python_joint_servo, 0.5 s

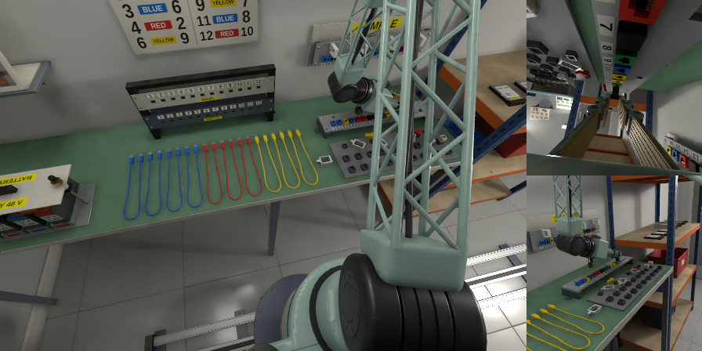R joints 19 55 116 -105 65 -10, 666 -531 944, -1 -92 -38, 100 0 -1, 20. Torso joints 163. Base. Camera 48 195 1579, 53 -12 -84, -22 -98 0
arm.servo_j([0.331, 0.952, 2.031, -1.828, 1.130, -0.173])
arm.gripper.move(0.020)
torso.move(0.163)
base.move(0.000, 0.000, 0.000)

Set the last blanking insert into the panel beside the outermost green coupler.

arm.servo_j([0.333, 0.976, 2.026, -1.839, 1.135, -0.152])
arm.gripper.move(0.013)
